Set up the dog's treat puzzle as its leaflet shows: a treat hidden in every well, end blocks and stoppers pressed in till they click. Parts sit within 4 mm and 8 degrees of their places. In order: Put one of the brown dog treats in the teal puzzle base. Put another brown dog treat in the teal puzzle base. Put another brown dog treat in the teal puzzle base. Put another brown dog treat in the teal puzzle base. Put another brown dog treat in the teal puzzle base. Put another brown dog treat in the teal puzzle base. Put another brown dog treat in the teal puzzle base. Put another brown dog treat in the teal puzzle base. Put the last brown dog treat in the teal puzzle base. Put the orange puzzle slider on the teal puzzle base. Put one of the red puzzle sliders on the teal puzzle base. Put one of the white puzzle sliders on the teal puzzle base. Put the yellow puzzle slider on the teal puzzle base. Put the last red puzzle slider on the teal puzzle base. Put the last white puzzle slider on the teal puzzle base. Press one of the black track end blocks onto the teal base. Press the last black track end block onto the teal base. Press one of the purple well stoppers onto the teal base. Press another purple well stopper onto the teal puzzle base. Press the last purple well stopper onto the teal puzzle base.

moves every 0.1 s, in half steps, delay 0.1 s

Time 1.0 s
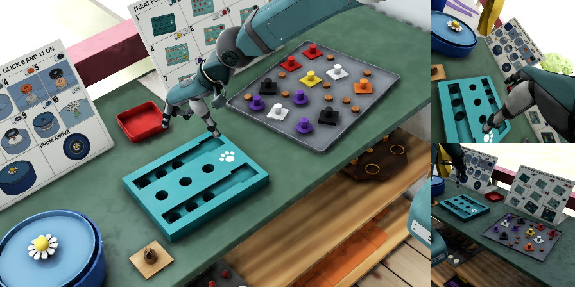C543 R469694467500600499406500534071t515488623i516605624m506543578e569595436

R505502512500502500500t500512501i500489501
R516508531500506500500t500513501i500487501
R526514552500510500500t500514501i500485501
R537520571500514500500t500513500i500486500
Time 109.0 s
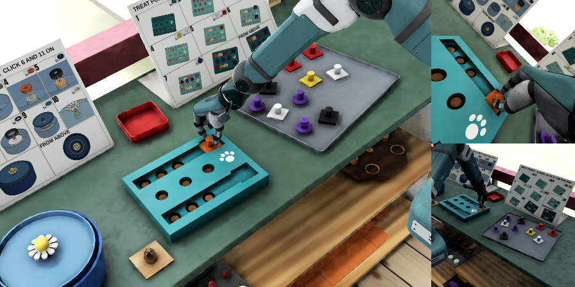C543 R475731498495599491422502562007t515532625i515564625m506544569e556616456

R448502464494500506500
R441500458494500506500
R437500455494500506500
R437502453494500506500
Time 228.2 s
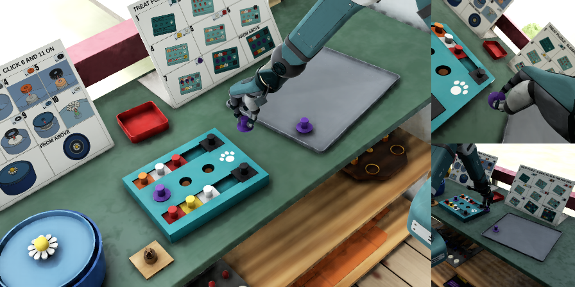C543 R493724501496600495423500564006t515531625i515560626m506544568e567604455

R423500420500480500500
R423500422498482500500
R423498422500482500500
R423500422500482500500
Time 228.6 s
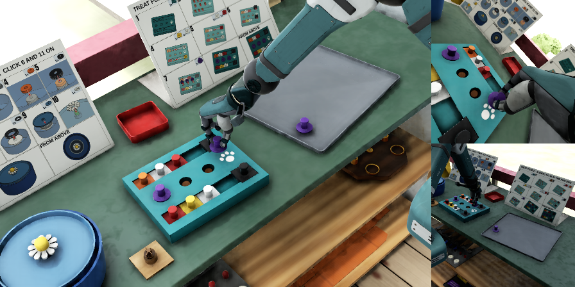C543 R477724484497600494415501552006t515531625i515560626m506544568e559608448

R427502425500484502500
R435506431500484502500
R452514448500488502500
R472520468
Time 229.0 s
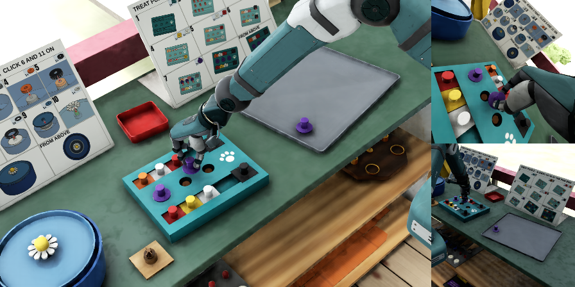C543 R464725471497600494410500543006t515531625i515560626m506544568e554611444

R487514485500498500500
hold
hold
hold
hold
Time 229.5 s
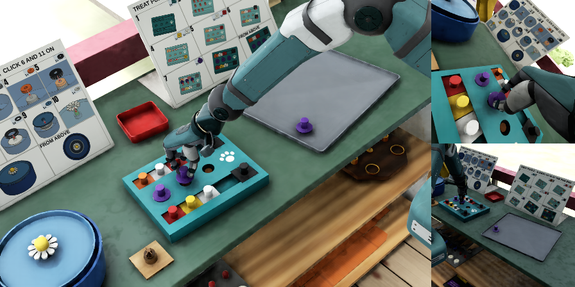C543 R461727468497600494409500541006t515531625i515560626m506544568e551614442

hold
R500500498500500500500
hold
R500500500
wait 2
R500504500
R498510500500500498500
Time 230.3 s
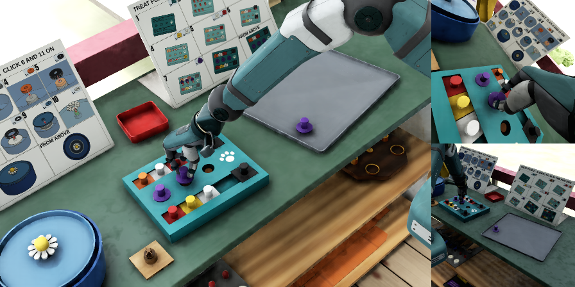C543 R461727468497600494409500541006t515531625i515560626m506544568e551614442

R498510500
R500506500
R500504500
R500506500
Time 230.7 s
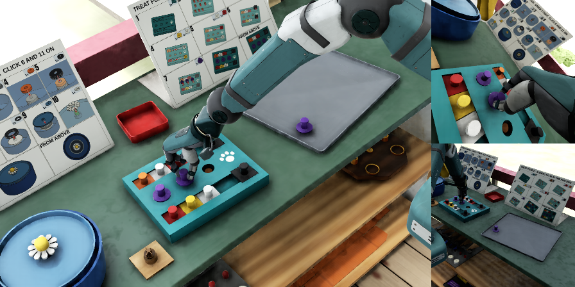C543 R461729468498600494409501541006t515531625i515560626m506544568e550616442

R500508502
R500510502
R500510500
R502508500
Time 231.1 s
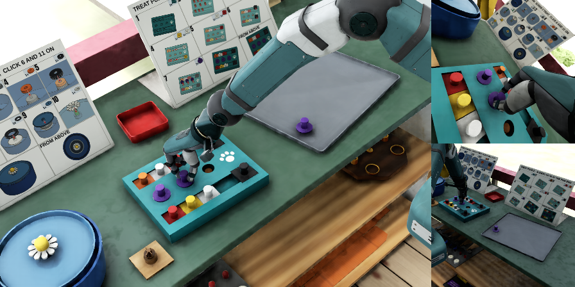C543 R461731468498600494409501541006t516531625i515560626m506544568e549617443

hold
hold
R500504500
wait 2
R500502500
R500500500t500503499i501498499
Rt500501500i500499500
R500500500t500499500i500501500
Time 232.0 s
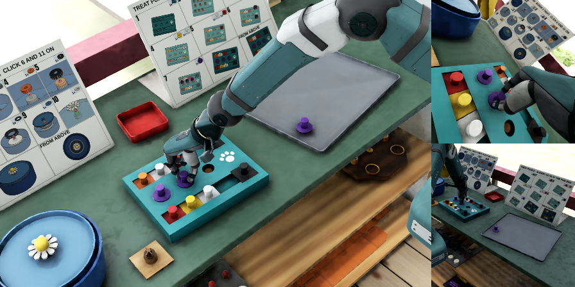C543 R461731468498600494409501541007t516530625i516561626m506544568e549617443

Rt500497500i499503500
Rt500495500i499505500
Rt500493500i500508500m500500502
Rt500497500i500506500
Rm500501503
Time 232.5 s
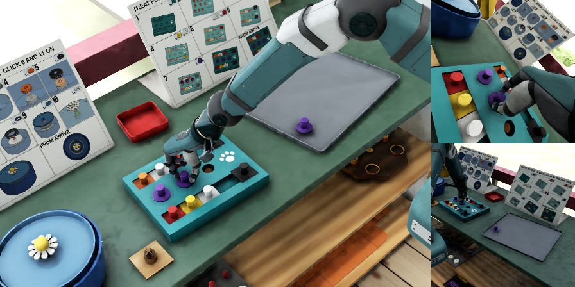C543 R461731468498600494409501541016t516524625i515568626m506544569e549617443

Rm500500502
Rm500500502
Rm500500502
Rm500500502
Rm500500502
hold
Rm500500501
R502496500
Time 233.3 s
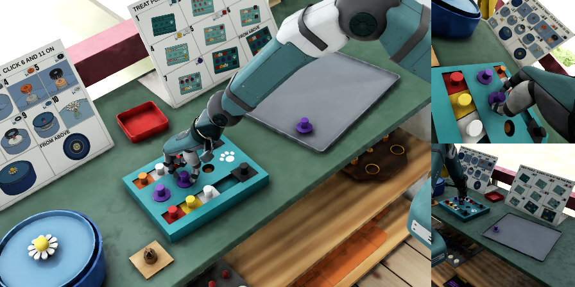C543 R461731468498600494409501541016t516525625i515569626m506544574e549617443

R506478504500502500500
R515460511
R540458527500506500500
R565470543500512500500t500498500i500501500
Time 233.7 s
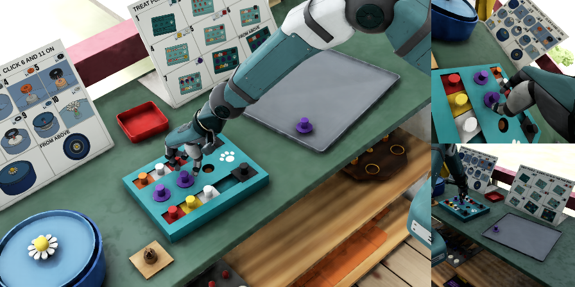C543 R463726470498600494409501542016t516525625i515569626m506544574e552614443

R579484550500514500500
R585496552500516500500i500501500
R586500554500516500500
R588500556500516498500
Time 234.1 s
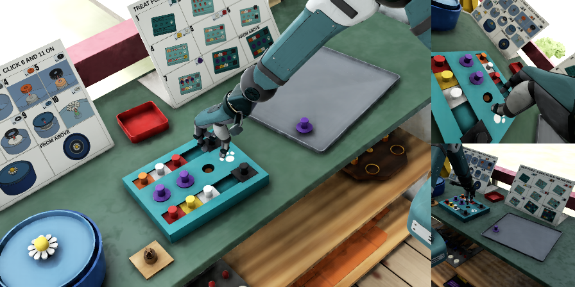C543 R481723480496600494415500552019t516523625i515570626m506544574e561605446

R588500556500518498500
R588500556500518500500
R588500556500518500500
R588500556500520500500
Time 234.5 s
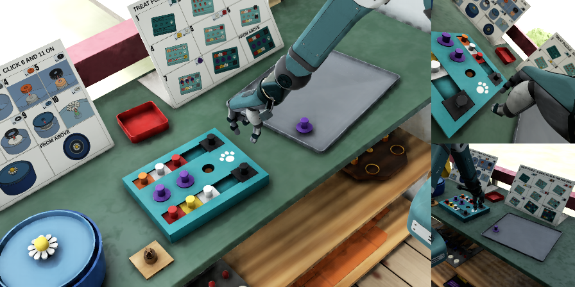C543 R500723492495600495422500563019t516523625i515570626m506544574e569600450

R590500557500520500500
R590500557500520498500
R590502557500520498500
R586502556500522500500
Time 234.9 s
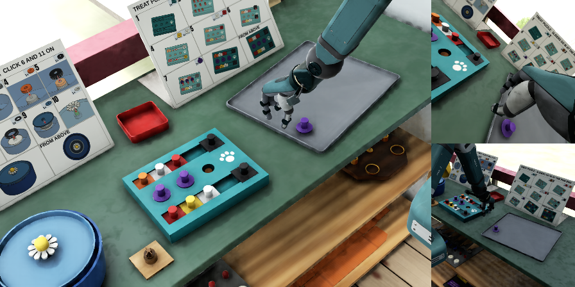C543 R519723504495600495433500574019t516523625i515570626m506544574e577597455

R581514552500520500500
R569528543500516498500
R544536527500510498500
R519534513
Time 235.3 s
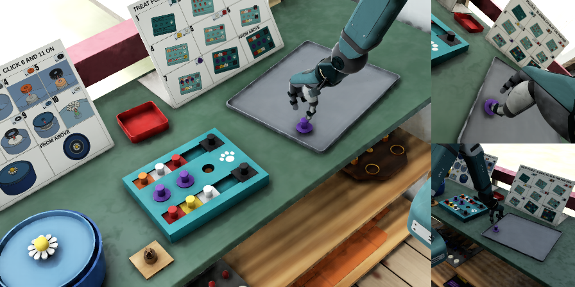C543 R534728514494600496444500583019t516523625i515570626m506544574e583598462

R506522504
R502508502
hold
hold
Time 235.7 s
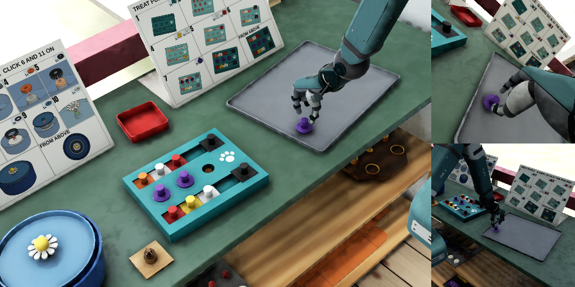C543 R535731514495600496445500583019t516523625i515570626m506544574e582600464

hold
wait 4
R498514500
R498526498
R498528498
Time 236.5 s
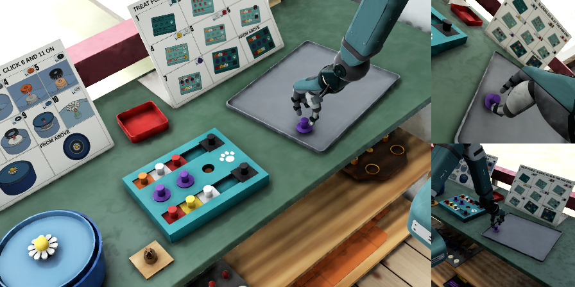C543 R535733514495600496445500583019t516523625i515570626m506544574e581600464

R498522498
R500512500
hold
hold
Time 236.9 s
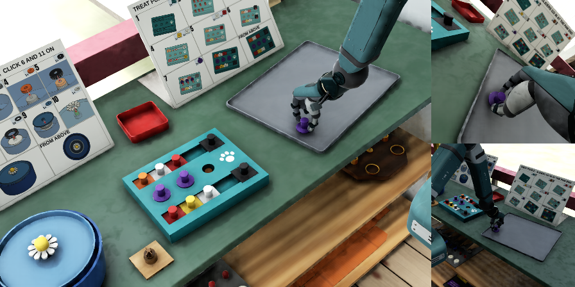C543 R535737514495600496445500583019t516523625i515570626m506544574e579604467

Rt500506500i500494500
hold
Rt500506500i500494500
Rt499505500i500494500
Rt499504500i500494500
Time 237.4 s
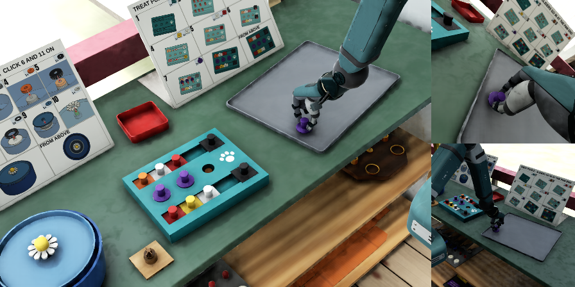C543 R535737514494600496445500583011t516528625i515565626m506544574e579604467

Rt500505500i501494500
Rt500501499i500497499
Rt501504498i501495498m500500498
Rm500500497
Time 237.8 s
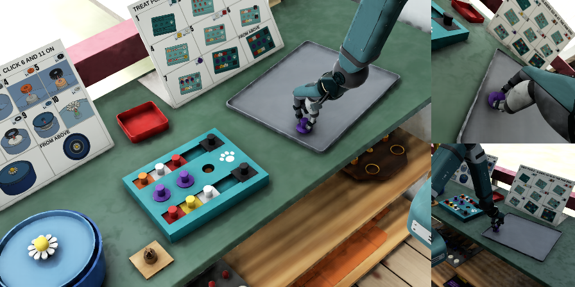C543 R535737514494600496445500583006t515531625i516561626m506544574e579604467

Rt501506499i501495499m500500497
Rm500500497
hold
hold
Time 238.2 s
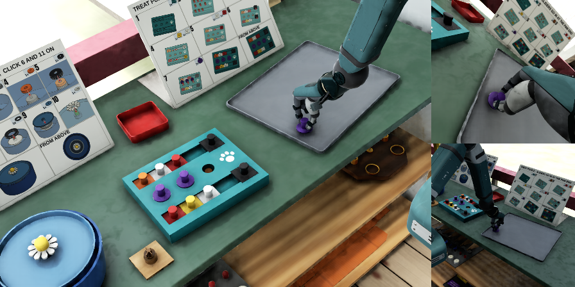C543 R535737514494600496445500583005t515531624i516560626m506544570e579604467

R498474498
R492450495500498500500
R467442480500492500500
R440448464500484500500
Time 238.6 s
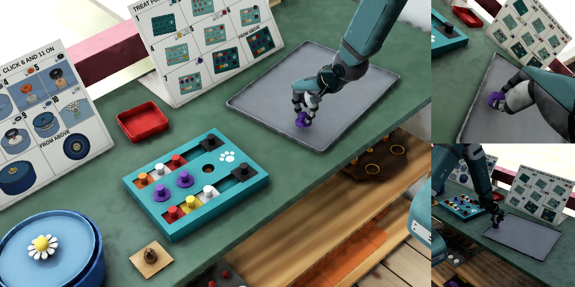C543 R533730513494600496443500582005t515531625i516560626m506544570e581600464

R421466454500480500500
R410486447500478500500
R406498443500478500500
R406500441500478500500
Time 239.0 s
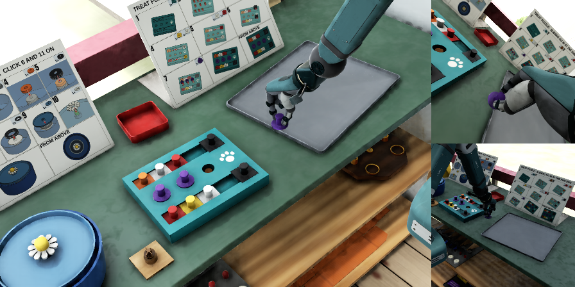C543 R516724503495600495431500573005t515531625i516560626m506544570e578597456

R406500441500478502500
R404500441500480502500
R404500441500480500500
R406500441500480500500
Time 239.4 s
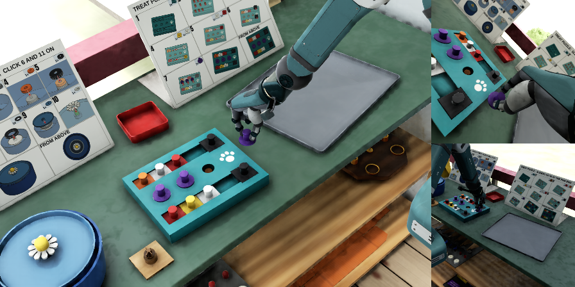C543 R496724491496600495421500561005t515531625i516560626m506544570e569601451

R410502443500482502500
R419508448500486502500
R441514462500490502500
R464520475500494502500
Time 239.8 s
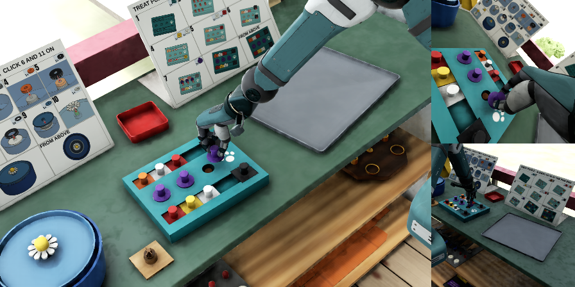C543 R476725479497600494413500550005t515531625i516560626m506544570e559608446

R485514487
hold
hold
hold
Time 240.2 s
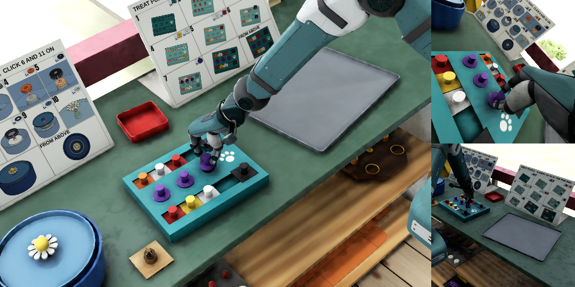C543 R474727478496600494413499549005t515531625i516560626m506544570e557609446

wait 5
R500506502
R498510502
R498510502
R500506500
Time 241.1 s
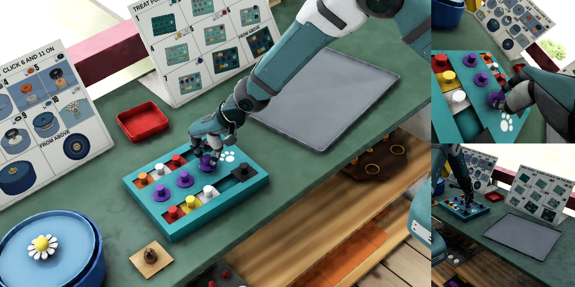C543 R474728478496600494413499549005t515531625i516560626m506544570e556610446

R502506500
R502506500
R500508500
R500510500
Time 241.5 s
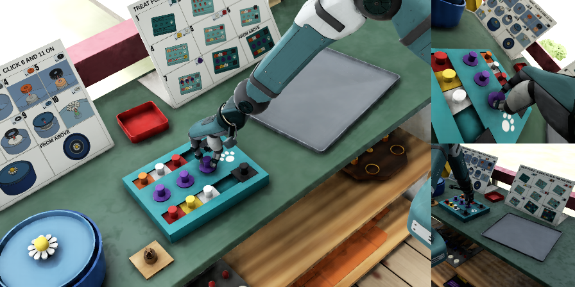C543 R474730478496600494413499549005t515531625i516560626m506544570e556611447

R500510500
R500508500
hold
R500506500500500500500
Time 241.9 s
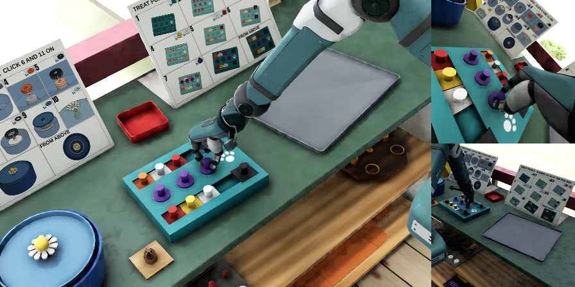C543 R474731478496600494413499549005t515531625i516560626m506544570e555612447

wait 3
R500502500
R500500500t501504499i500497499m500500499
R500500500t500501500i500499500
Rt500499500i500501500m500500501
Rt500497500i500503500m500500501
Rt500495500i500505500
Rt500493500i499509500m500500502
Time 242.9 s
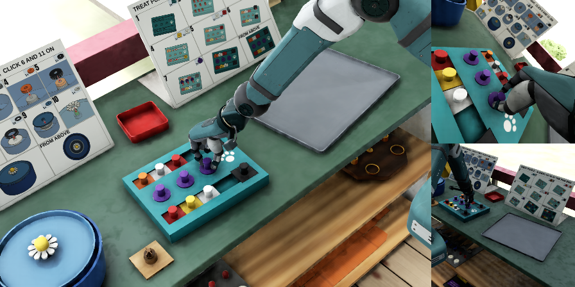C543 R474731478496600494413499549009t515529625i516562626m506544570e555612447

Rt500497500i499507500
Rm500500502
Ri500501500m500500502
hold
Rm500500502
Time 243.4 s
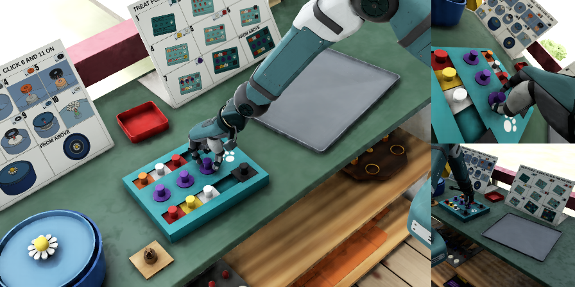C543 R474731478496600494413499549017t515525625i515569626m507544573e555612447

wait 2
R506474500
R514450497t500495500i500504500
R539440487t500484500i500516500
R564444476502498498500
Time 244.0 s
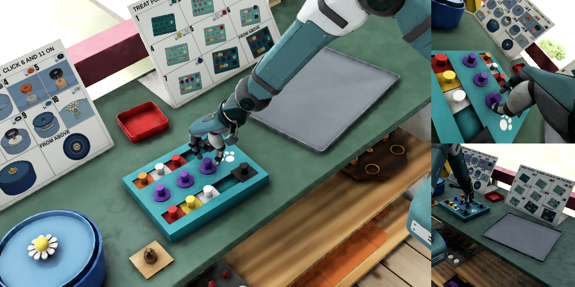C543 R475726478496600495413499549018t515524625i515570626m507544574e558608446

R581452468502496498500i500510499
R589462460504494496500
R593468459504492494500
R593470459504492494500
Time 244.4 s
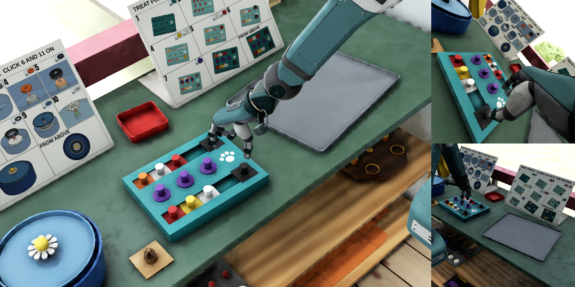C543 R494714470497600497411498546040t515509625i515585625m507544574e575592438

R591470460502494496500
R587472462502496496500
R573478467502496496500
R552484476
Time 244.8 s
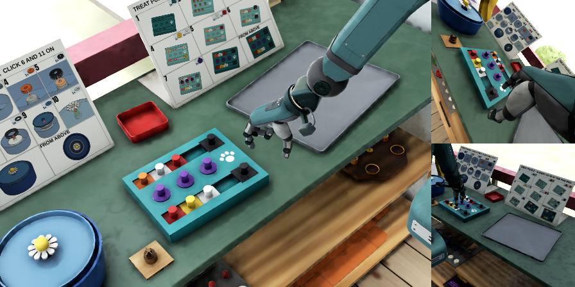C543 R514708462499600500409499542041t515509625i515585625m507544574e590583431

R527492488
hold
R500500500
hold
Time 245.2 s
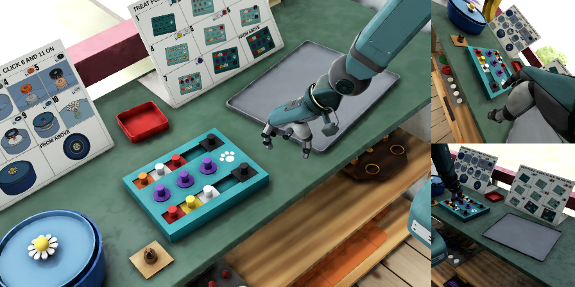C543 R519706459499600500409499541041t515509625i515585625m507544574e593582430

hold
hold
hold
hold
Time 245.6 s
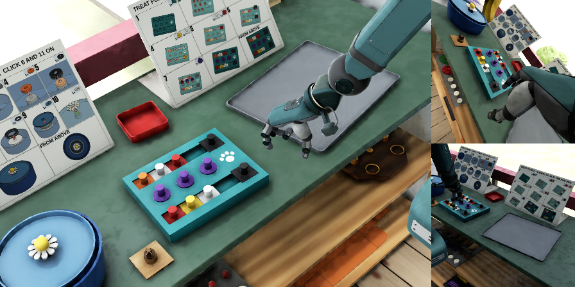C543 R519706459500600500409500541041t515509625i515585625m507544574e593582430

hold
hold
hold
hold
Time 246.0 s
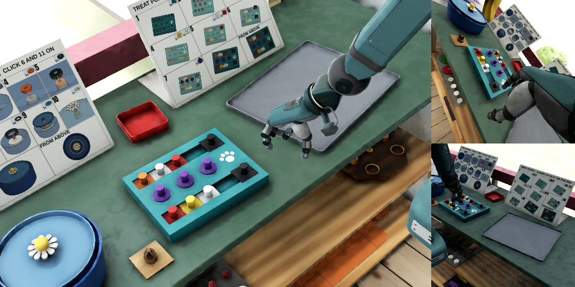C543 R519706459500600500409500541041t515509625i515585625m507544574e593582430

done
